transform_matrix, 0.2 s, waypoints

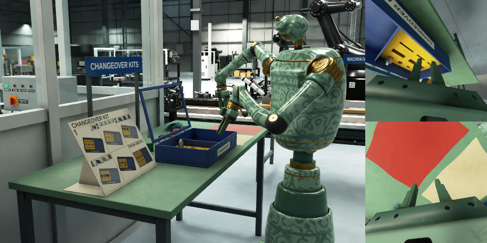R 197 -659 159, -11 -2 -99, -24 97 1, 44. L 445 -16 138, 46 0 -89, 3 100 1, 23. Base. Camera 1035 1661 504, -23 -96 -17, -97 24 -1
right matrix: -0.966 -0.236 -0.107 0.197 -0.235 0.972 -0.020 -0.659 0.109 0.006 -0.994 0.159; gripper: 0.044
left matrix: -0.888 0.030 0.458 0.445 0.032 0.999 -0.005 -0.016 -0.458 0.010 -0.889 0.138; gripper: 0.023
base: 0.000 0.000 0.000

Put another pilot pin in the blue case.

right matrix: -0.966 -0.236 -0.106 0.197 -0.235 0.972 -0.020 -0.658 0.108 0.005 -0.994 0.159
left matrix: -0.888 0.030 0.458 0.444 0.032 0.999 -0.005 -0.015 -0.458 0.010 -0.889 0.138
base: -0.004 -0.037 0.098
